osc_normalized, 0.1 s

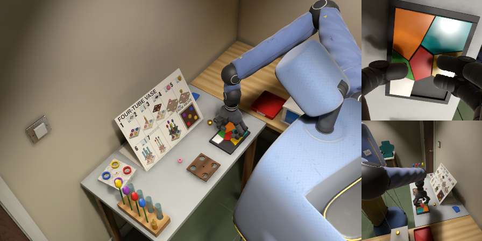R 621 -184 38, 1 0 -100, -91 -41 -1, 36, tips 0 -30 159, 15 28 160, -15 28 161. Base. Camera -281 578 1460, 58 -32 -75, -53 -84 -5

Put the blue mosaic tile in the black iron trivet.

[-0.020, -0.001, 0.043, -0.006, 0.013, 0.097, 0.26, 0.000, -0.019, 0.044, 0.000, 0.050, 0.081, 0.000, 0.050, 0.081, 0.000, 0.000, 0.000]
